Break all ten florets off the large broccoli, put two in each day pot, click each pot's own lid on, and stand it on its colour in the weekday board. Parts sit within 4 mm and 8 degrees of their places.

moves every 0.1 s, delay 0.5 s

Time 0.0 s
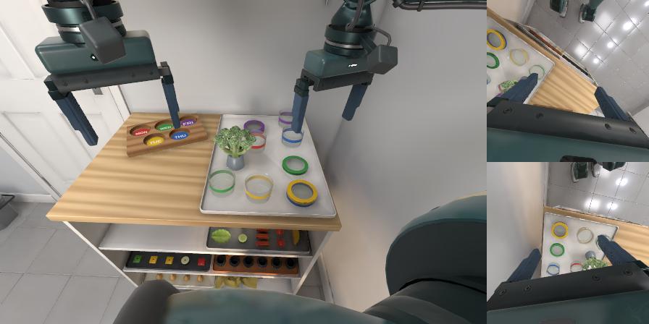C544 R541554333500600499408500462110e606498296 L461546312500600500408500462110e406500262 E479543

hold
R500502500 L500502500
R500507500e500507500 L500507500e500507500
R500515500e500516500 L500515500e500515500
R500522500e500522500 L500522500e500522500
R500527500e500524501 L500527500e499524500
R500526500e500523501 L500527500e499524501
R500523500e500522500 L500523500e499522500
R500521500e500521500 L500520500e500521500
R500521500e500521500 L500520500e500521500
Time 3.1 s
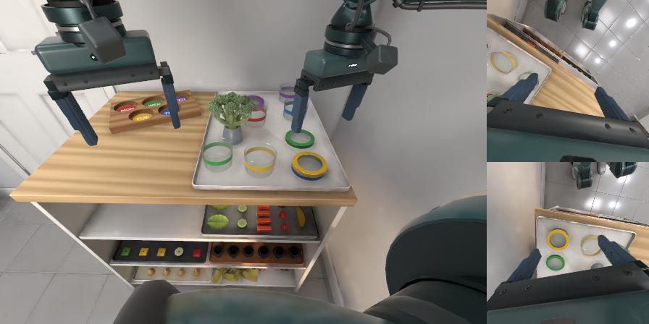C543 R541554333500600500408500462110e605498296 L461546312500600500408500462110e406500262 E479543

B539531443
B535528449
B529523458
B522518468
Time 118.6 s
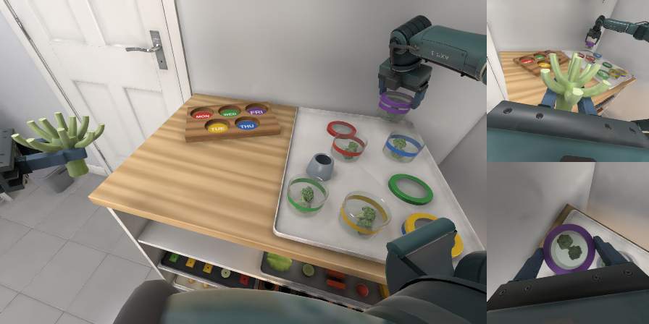C543 R621573399545585528552500414094e606526310 L430558319578521559561500421033e371543213 E479543

B504505497
B504506497
B505506497
B505507497
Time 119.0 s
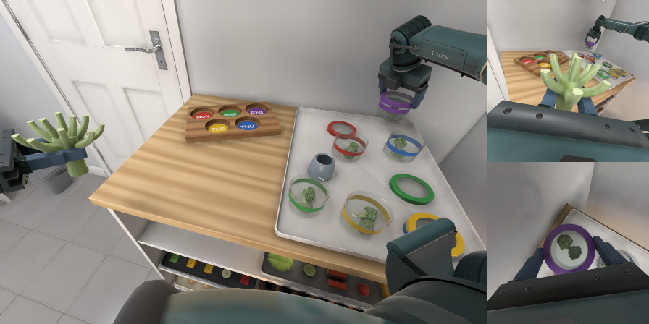C543 R621572399545585528552500414094e605526310 L430558319578521559561500421033e371543213 E479543

B505507497
B505507497
B506508496
B506508496
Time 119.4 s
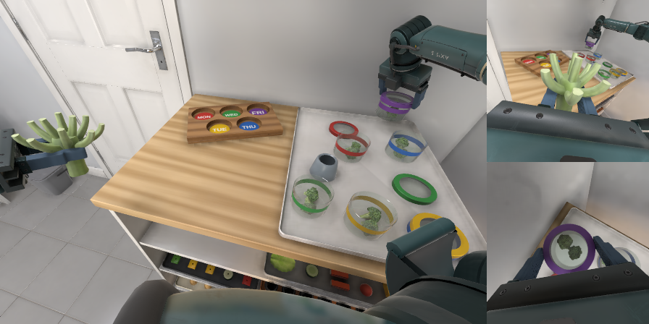C544 R621573399546585528552500414094e605526309 L430558319578521559561500421033e371543213 E479543

B507509496
B507509496
B507509496
B506509496
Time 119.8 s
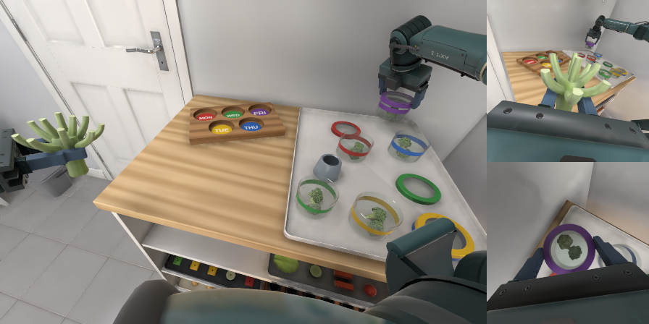C543 R621572399546585528552500414094e606526310 L430558319578521559561500421033e371543213 E479543

B506509496
B507509496
B507509496
B507509496
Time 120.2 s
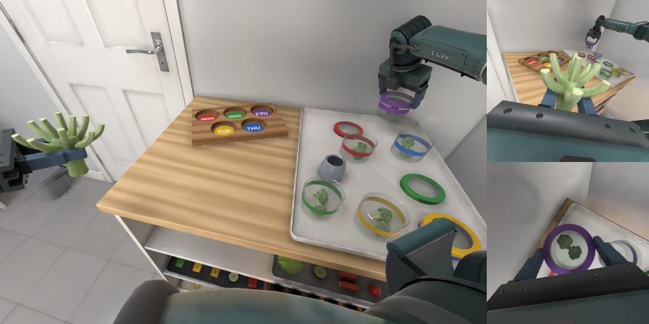C543 R621573399545585528552500414094e606526310 L430558319578521559561500421033e371543213 E479543

B507509496
B507509496
B506509495
B506509496
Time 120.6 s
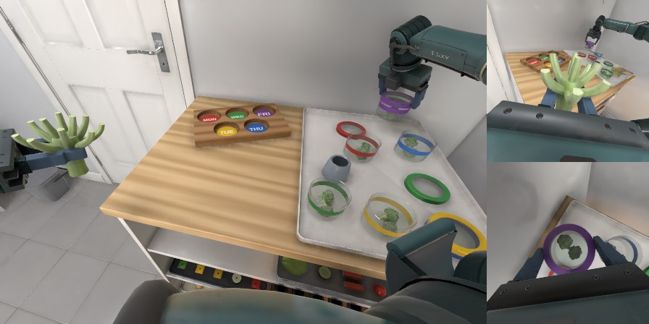C543 R621572399545585528552500414094e606526310 L430558319578521559561500421033e371543213 E479543

B506509496
B506508496
B506508496
B506507497
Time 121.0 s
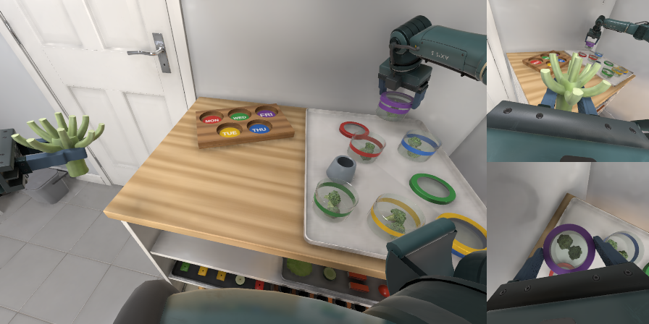C544 R621573399545585528552500414094e606526310 L430558319578521559561500421033e371543213 E479543

B505507497
B505507497
B504506497
B504506497
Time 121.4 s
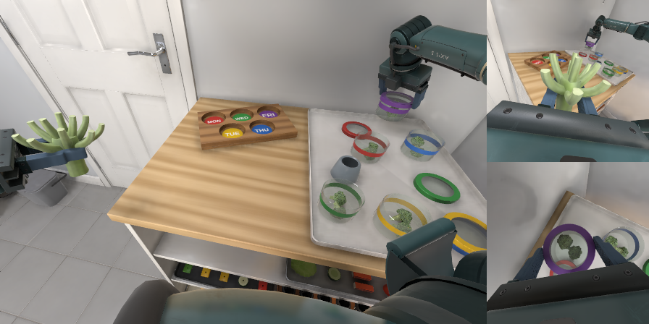C544 R621572399546585528552500414094e606526310 L430558319578521559561500421033e372543213 E479543

B504505498
B504505498
B503504498
B502503498
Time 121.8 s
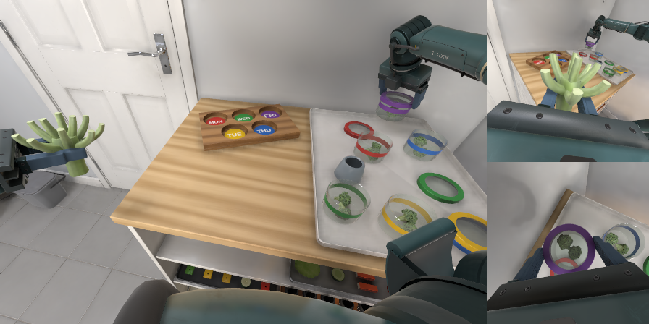C544 R621573399545585528552500414094e606526310 L430558319578521559561500421033e371543213 E479543

B502503499
B502502499
B502502499
hold
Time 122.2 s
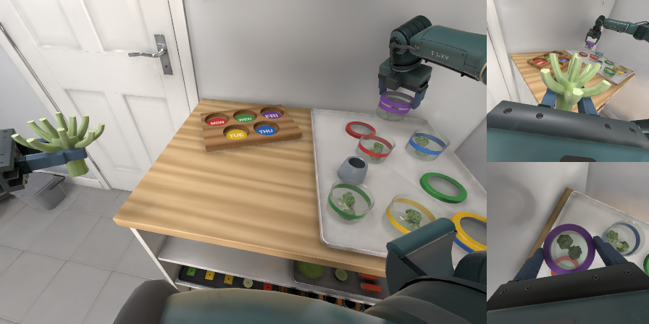C543 R621572399546585528552500414094e605526310 L430558319578521559561500421033e371543213 E479543

B500501500
B503505498
B510513494
B516522490
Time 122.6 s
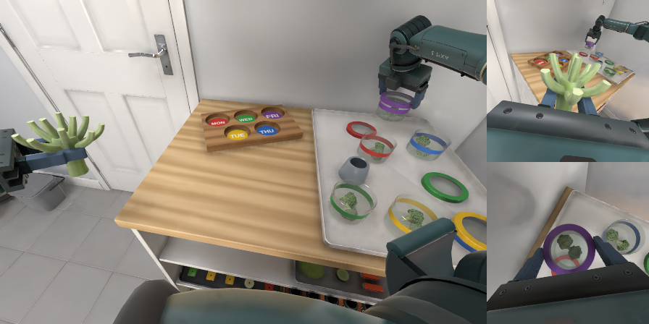C544 R621573399545585528552500414094e605526310 L430558319578521559561500421033e371543213 E479543

B520527488
B520527488
B517522490
B510514493
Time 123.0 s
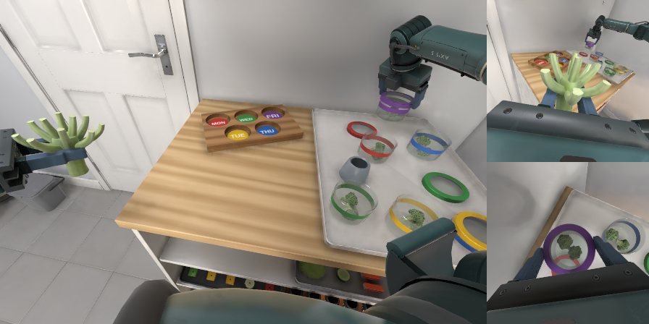C544 R621573399545585528552500414094e605526310 L430558319578521559561500421033e371543213 E479543

hold
hold
hold
hold
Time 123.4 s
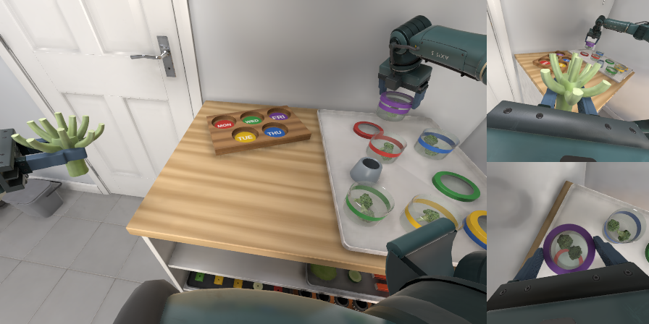C543 R621572399546585528552500414094e606526310 L430558319578521559561500421033e372543213 E479543

hold
hold
hold
R486500504500495500500
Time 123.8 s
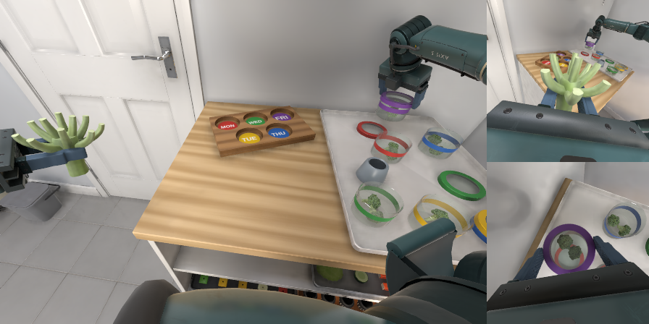C543 R621572399546585528552500414094e606526310 L430558319578521559561500421033e371543213 E479543

R470501508500490500500
R455501512500485500500
R447502514500483500500
R442502515500481500500
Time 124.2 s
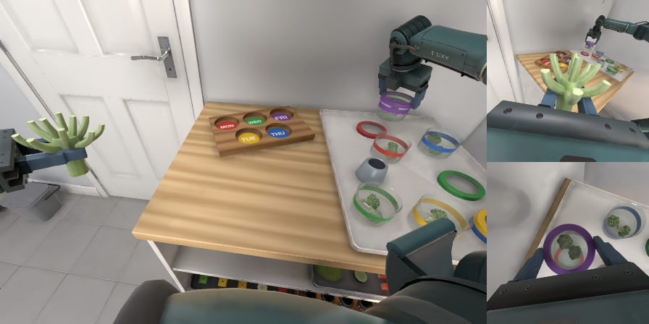C544 R621573399545585528552500414094e606526310 L430558319578521559561500421033e371543213 E479543

R441502516500481500500
R441502516500481500500
R441503515500481501500
R441502515500480501500e479496513
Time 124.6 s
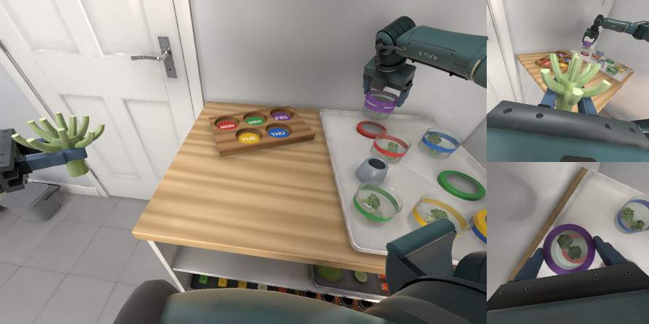C544 R610573402542585533562500421094e605526311 L430558319578521559561500421033e371543213 E479543

R441502515500480500500
R441501514500481500500
R441502514500481500500
R444502514501481500500
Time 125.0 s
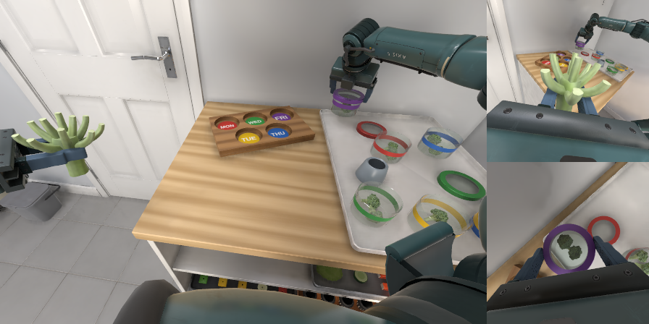C544 R583574409531585544582499443094e598525315 L430558319578521559561500421033e371543213 E479543

R447502513501482500500
R458501510500486501500
R470500506500491501500
R485501503500495500500
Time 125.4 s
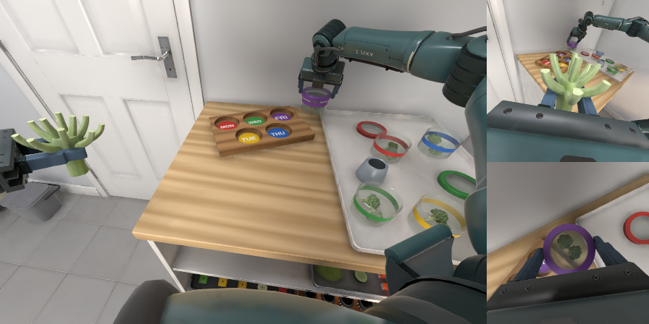C544 R558575414517585550595500468094e588524321 L430558319578521559561500421033e371543213 E479543

hold
hold
hold
hold
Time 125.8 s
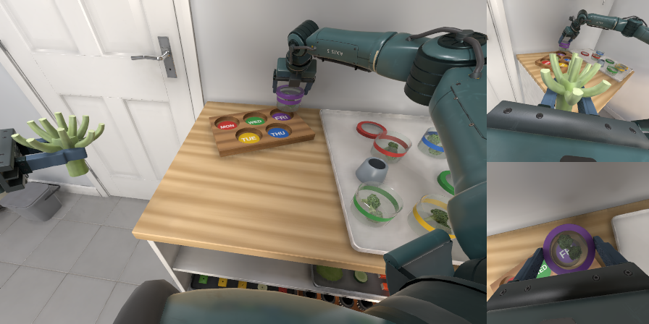C544 R539576419505585553600500491094e577526326 L430558319578521559561500421033e371543213 E479543

hold
hold
R501499500
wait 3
R499509498
R499517497
R499521498501501500500
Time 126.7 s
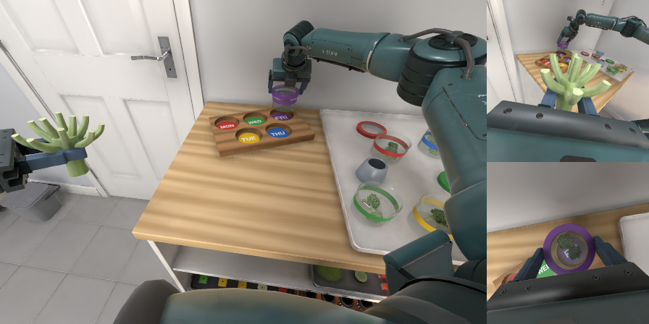C544 R536576419503585553600500494094e574526326 L430558319578521559561500421033e371543213 E479543

R500518499
R500515500
R500513499
R499508499
hold
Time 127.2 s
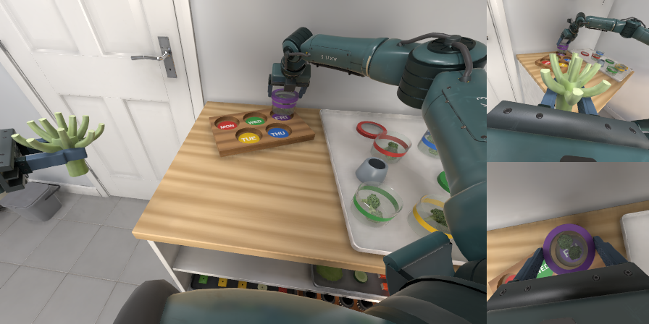C544 R536579419504585553600500494094e575527326 L430558319578521559561500421033e371543213 E479543

R500500500
hold
R500500500500500500510
R500499500500500500507
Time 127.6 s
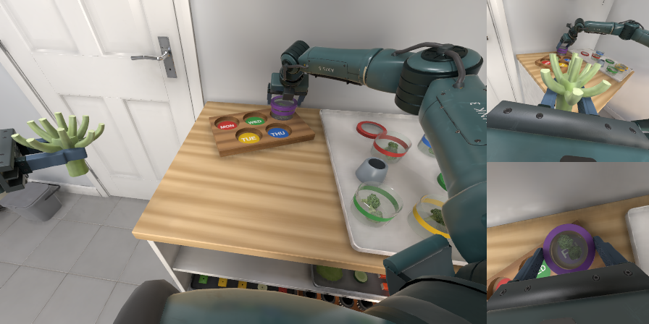C544 R536586418504584553600500493094e575530327 L430558319578521559561500421033e371543213 E479543

hold
hold
R500498500
R501486500
R506474499500501501500
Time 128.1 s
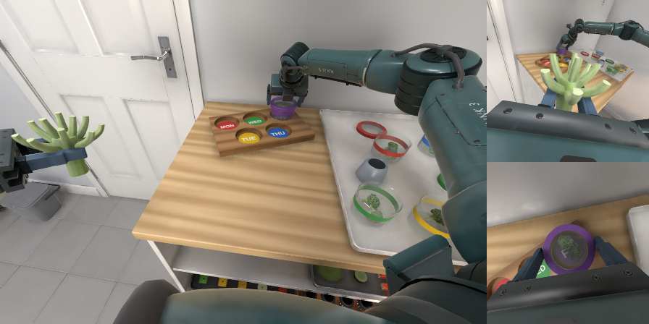C544 R536587418504584554600500493100e575530327 L430558319578521559561500421033e371543213 E479543

R524475494500504501500e518486493
R543485489499508500500e529487487
R557496486499511500500e537494483
R559501485500511500504
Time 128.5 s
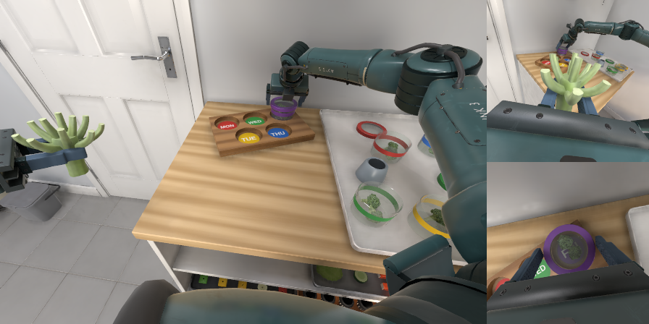C544 R536586418504584553600500493101e575530327 L430558319578521559561500421033e371543213 E479543

R559504484500512500500
R559503485500512500500
R559504485499512500500
R559504485499511500500
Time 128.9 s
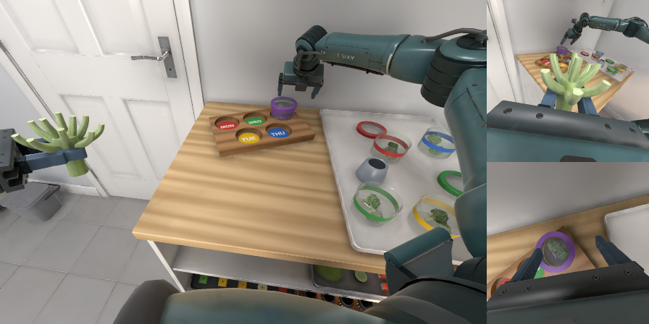C544 R548577416508585553599500485101e582525324 L430558319578521559561500421033e371543213 E479543

R559503484500511499500
R559503484500512499500
R558503485500511500500
R554503486500510500500
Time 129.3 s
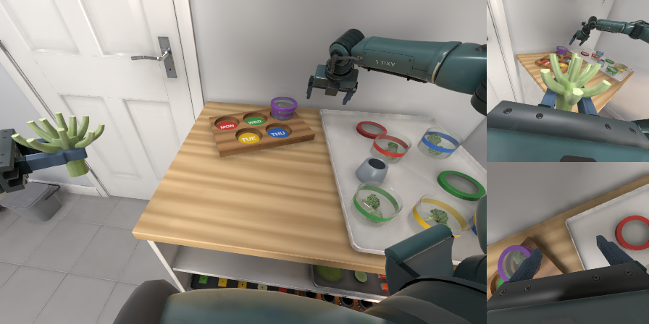C544 R569579410515585551596501471105e597526316 L430558319578521559561500421033e371543213 E479543

R543502488500509500500
R529502492500506500500
R514501496500503500500
hold
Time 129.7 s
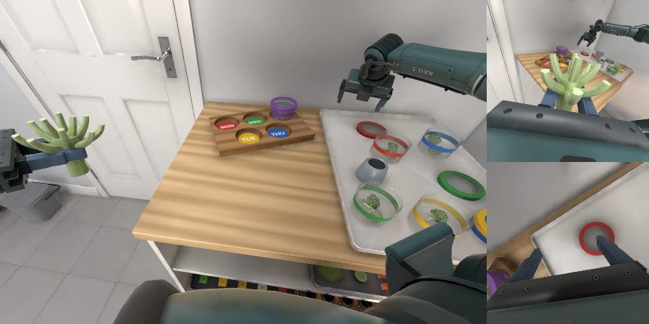C543 R594580404523585548590500456105e608529308 L430558319578521559561500421033e371543213 E479543

hold
hold
R500500500
hold
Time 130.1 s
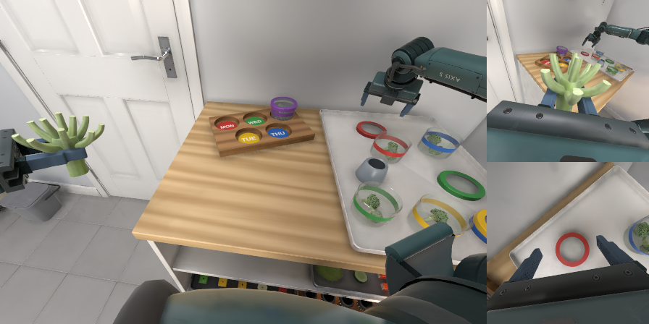C544 R613581400529585545583501445105e614531302 L430558319578521559561500421033e371543213 E479543

hold
R498513501500500499500
R497527502499500499500e495501506
R497537502e494502507
R499536501
R500531499
R500523499
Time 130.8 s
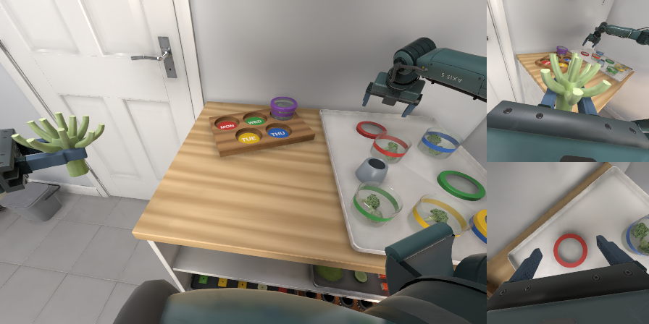C544 R613581400529585545583501444105e614532302 L430558319578521559561500421033e371543213 E479543

R500512500
hold
hold
R500499500500500500477
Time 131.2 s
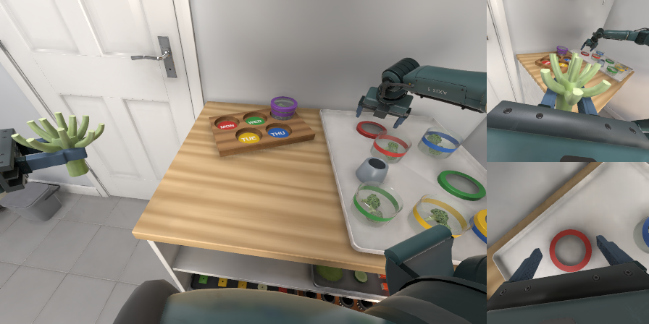C544 R612594400530585544583500444105e612533304 L430558319578521559561500421033e371543213 E479543

hold
hold
hold
hold
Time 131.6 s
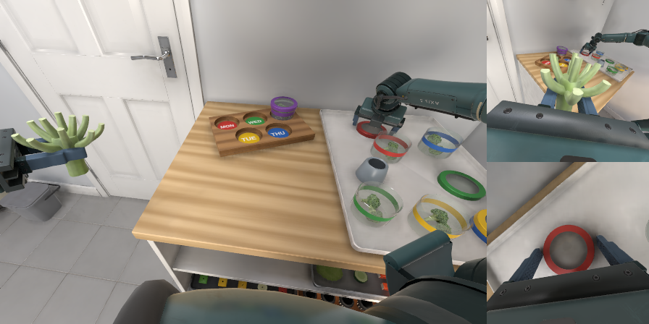C544 R612600400530585544583500444105e612534305 L430558319578521559561500421033e371543213 E479543

hold
hold
hold
R499486499
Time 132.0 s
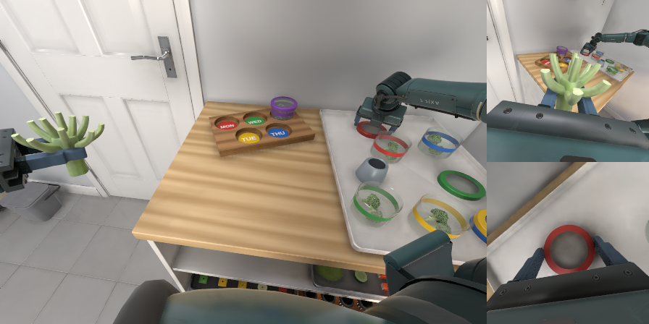C544 R612600400530585544583500444094e612534305 L430558319578521559561500421033e371543213 E479543

R498471497500502500500
R493458491501509499500
R487456483502517498500
R481465477502524498500
R479479473502527497500
R478490471501528497500
R478496470501529497500e487490513
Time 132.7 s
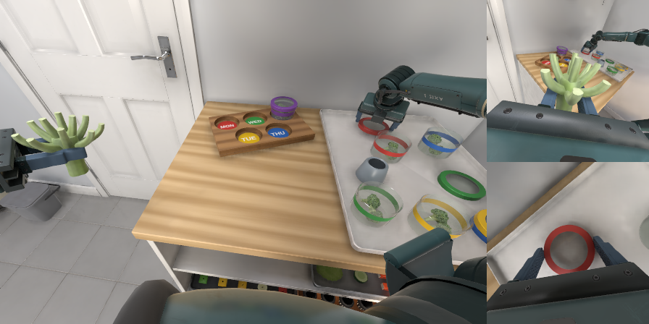C544 R612596400530585544583500444094e613533304 L430558319578521559561500421033e371543213 E479543

R477499469501529496500e484491516
R477500469501529496500
R477502469500528497500
R478503471500527497500
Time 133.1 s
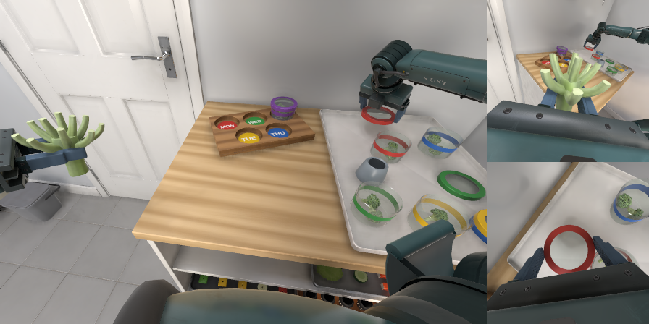C543 R606580391545582535562500422094e613530303 L430558319578521559561500421033e371543213 E479543

R482502477499521497500
R487502484499515498500
R493501492500508499500
hold
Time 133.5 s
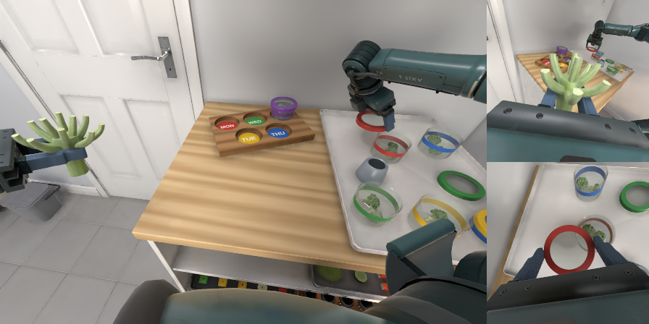C544 R598579380558579519531500405094e608527308 L430558319578521559561500421033e371543213 E479543

hold
hold
hold
hold
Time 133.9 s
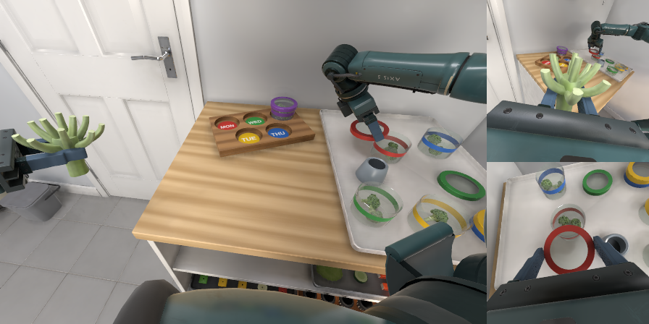C544 R590579369564576497496500400094e602527313 L430558319578521559561500421033e371543213 E479543

hold
R511503499
R524506498
R535508497
R538509497500500501500
R532508498
R523507498
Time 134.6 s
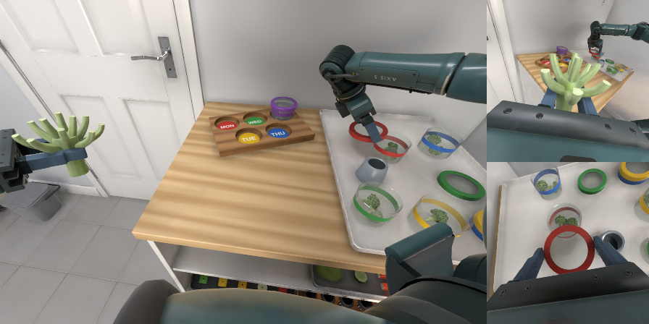C544 R589580368565576496494500400094e602527313 L430558319578521559561500421033e371543213 E479543

R516504498
R513501498
R511500499
R509500500
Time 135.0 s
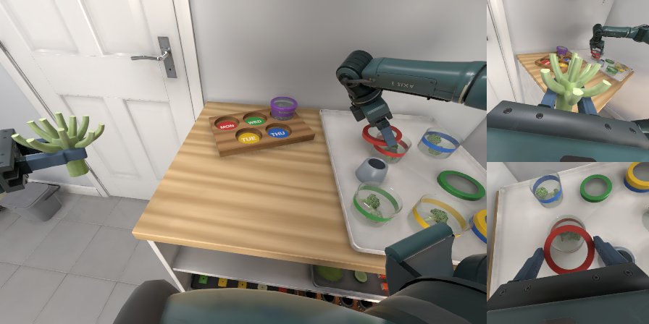C544 R599582367564576496494500400094e608530308 L430558319578521559561500421033e371543213 E479543

R508501500500500503500
R506501500500500506500
R504502499501500507500
R503503499501500507500
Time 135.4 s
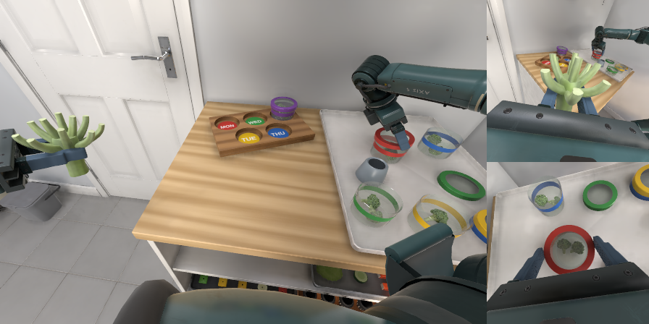C544 R609585367564577496494500400094e612531304 L430558319578521559561500421033e371543213 E479543

R503503500501500506500
R503502500500501505500
hold
R500501500500500501500
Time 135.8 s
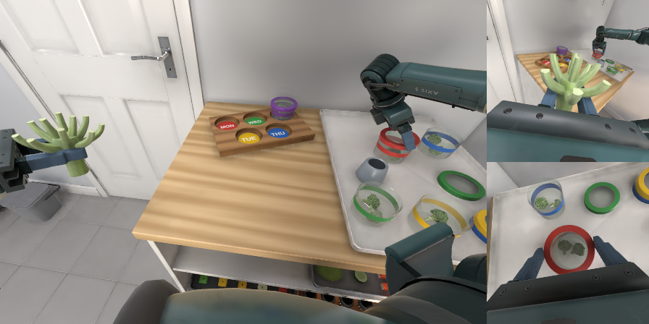C544 R613585367562579496494499400094e614532302 L430558319578521559561500421033e371543213 E479543

hold
R500500500
R500501500
R500506500
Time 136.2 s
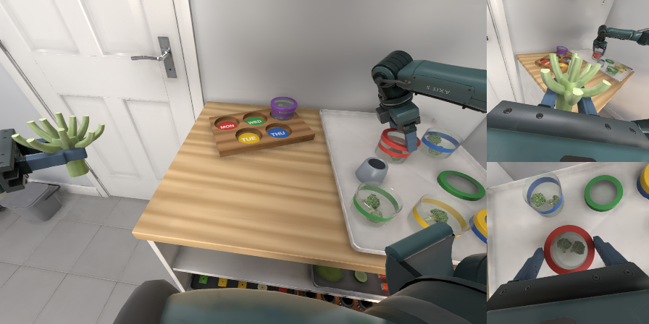C544 R614586367553585496493500400094e615532300 L430558319578521559561500421033e371543213 E479543

R500511499
R500514499
R501518500
R501518500
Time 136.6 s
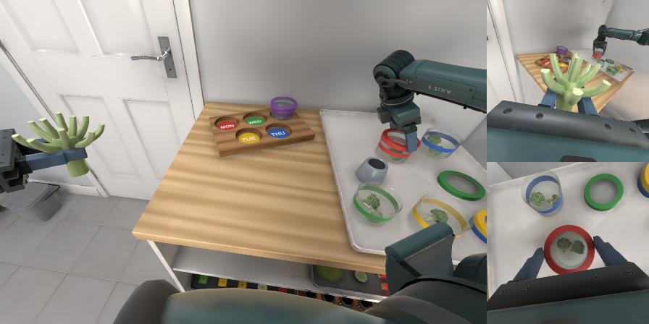C544 R614586367552585496493500400094e616532300 L430558319578521559561500421033e371543213 E479543

R501514499
R502504499
R502495500
R501488500e501493497
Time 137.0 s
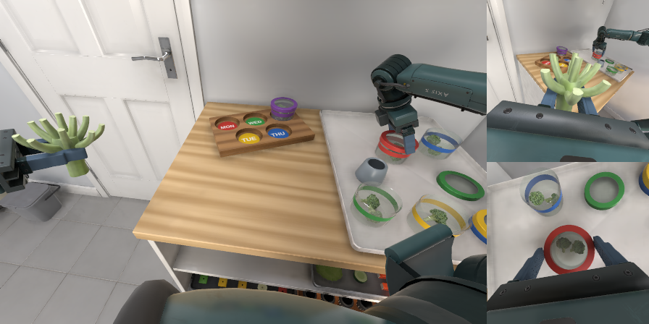C543 R614588367554584497493501400095e616533301 L430558319578520560561500421033e372543214 E479543

R500483500e500492499
R499487500e500497500
hold
hold
